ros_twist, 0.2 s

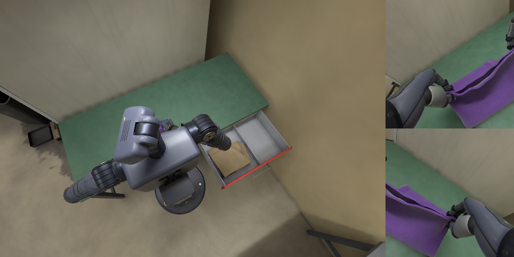R 365 -92 949, 16 13 -98, 98 6 17, 0, tips 14 47 120, 23 58 126, 4 58 126, -13 51 122, -28 52 109. L 359 138 954, 16 -18 -97, -98 8 -17, 0, tips 16 -38 126, 22 -53 127, 9 -52 126, -13 -47 122, -27 -49 109. Base. Camera -177 -26 2183, 33 -19 -92, -47 -88 1

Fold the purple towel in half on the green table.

right_twist: {linear: {x: 0.083, y: 0.000, z: -0.009}, angular: {x: 0.00, y: 0.32, z: 0.00}}
right_gripper: {position: 0.000}
right_thumb: {thumb_x: 0.000, thumb_y: 0.000, thumb_z: 0.000}
right_index: {index_x: 0.000, index_y: 0.000, index_z: 0.000}
right_middle: {middle_x: 0.000, middle_y: 0.000, middle_z: 0.000}
right_ring: {ring_x: 0.000, ring_y: 0.000, ring_z: 0.000}
right_little: {little_x: 0.000, little_y: 0.000, little_z: 0.000}
left_twist: {linear: {x: 0.080, y: 0.000, z: -0.012}, angular: {x: 0.02, y: 0.27, z: 0.00}}
left_gripper: {position: 0.000}
left_thumb: {thumb_x: 0.000, thumb_y: 0.000, thumb_z: 0.000}
left_index: {index_x: 0.000, index_y: 0.000, index_z: 0.000}
left_middle: {middle_x: 0.000, middle_y: 0.000, middle_z: 0.000}
left_ring: {ring_x: 0.000, ring_y: 0.000, ring_z: 0.000}
left_little: {little_x: 0.000, little_y: 0.000, little_z: 0.000}
cmd_vel: {linear: {x: 0.000, y: 0.000}, angular: {z: 0.00}}
